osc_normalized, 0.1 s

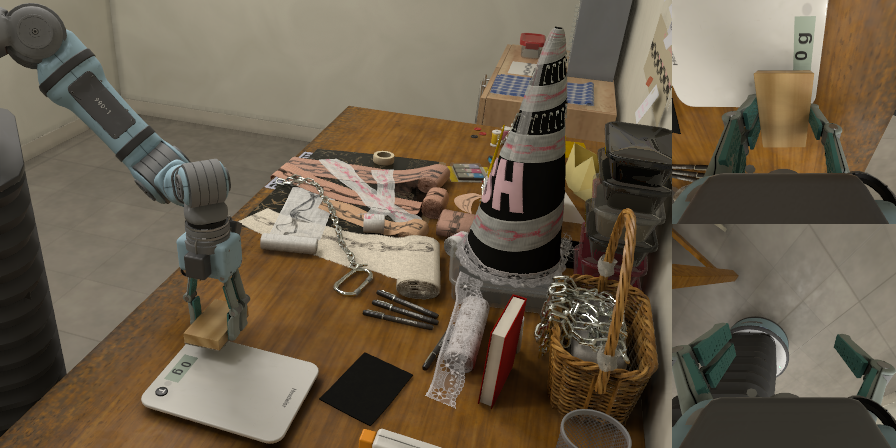R 454 -212 -11, 0 0 -100, 0 -100 0, 120. L 396 385 65, 4 2 -100, -71 -70 -4, 59. Camera 1225 164 700, -78 40 -48, 44 90 4

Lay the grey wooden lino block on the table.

[0.000, 0.000, 0.000, 0.000, 0.000, 0.000, -1.00, -0.134, -0.002, -0.015, 0.000, 0.000, 0.000, 0.18]
